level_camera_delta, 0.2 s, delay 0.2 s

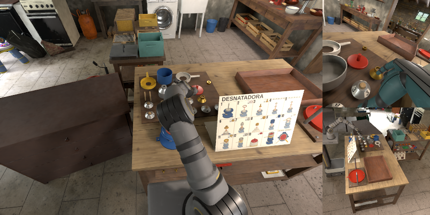R 169 630 652, -13 90 40, 94 -2 35, 49, tips 12 -3 104, 12 81 105, 5 36 62. Base. Head -6 49. Camera 741, 0 75 66, 100 0 0

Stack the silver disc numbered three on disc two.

R517554534501487501501t500500500i500500500m500500500 B500500500
